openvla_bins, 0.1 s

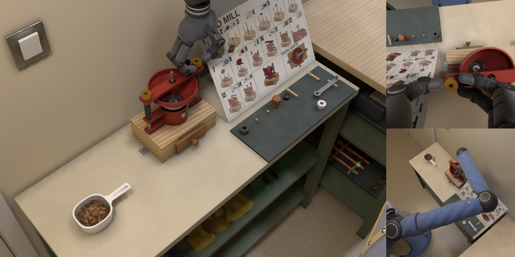R 11 -175 1275, 0 63 78, -83 43 -35, 28, tips 0 -26 159, 15 25 160, -15 24 160. Base. Camera 1095, 0 -63 -78

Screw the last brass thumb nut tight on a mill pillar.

127 128 128 127 106 101 46 128 128 128 128 128 128 128 128 128 128 128 128
